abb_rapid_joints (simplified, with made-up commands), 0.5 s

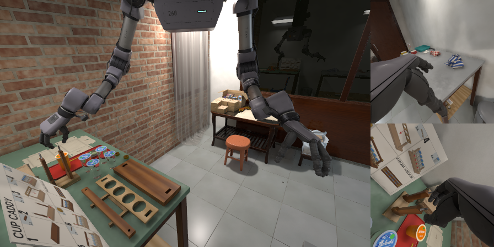R joints -17 29 83 -16 -48 45, 325 -571 1017, -19 -33 -93, 87 -50 0, 32, tips 15 22 124, 22 69 126, 5 69 125, -11 40 66, -27 38 60. L joints -14 10 88 -22 -22 69, 458 353 1050, 44 -22 -87, -75 -62 -23, 96, tips 15 12 123, 26 -105 124, 5 -106 125, -16 -106 122, -40 -102 103. Torso joints 784. Base. Camera 904 75 1380, -91 -11 -40, -11 99 -3
T_ROB_R: MoveAbsJ [-17.5,28.9,82.8,-16.1,-47.9,45.2], v10, fine, tool0;
T_ROB_R: g_MoveTo 32.0;
T_ROB_R: Set_thumb [15.4,22.3,124.4];
T_ROB_R: Set_index [22.5,69.3,125.8];
T_ROB_R: Set_middle [5.0,69.3,125.4];
T_ROB_R: Set_ring [-11.3,39.6,66.2];
T_ROB_R: Set_little [-27.1,37.8,59.9];
T_ROB_L: MoveAbsJ [-14.0,9.9,88.2,-21.8,-21.8,69.3], v10, fine, tool0;
T_ROB_L: g_MoveTo 96.0;
T_ROB_L: Set_thumb [15.0,12.0,123.1];
T_ROB_L: Set_index [25.9,-105.4,124.4];
T_ROB_L: Set_middle [5.0,-106.2,125.3];
T_ROB_L: Set_ring [-16.1,-106.3,121.7];
T_ROB_L: Set_little [-39.7,-102.0,103.2];
Set_torso [784.3];
Set_base [0.0,0.0,0.0];

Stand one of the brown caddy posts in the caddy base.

T_ROB_R: MoveAbsJ [-12.6,25.1,69.8,-21.3,-39.4,47.0], v150, fine, tool0;
T_ROB_R: g_MoveTo 12.9;
T_ROB_R: Set_thumb [15.4,30.8,124.5];
T_ROB_R: Set_index [20.8,55.8,125.3];
T_ROB_R: Set_middle [5.0,59.5,125.4];
T_ROB_R: Set_ring [-11.1,39.6,66.1];
T_ROB_R: Set_little [-26.8,37.8,59.8];
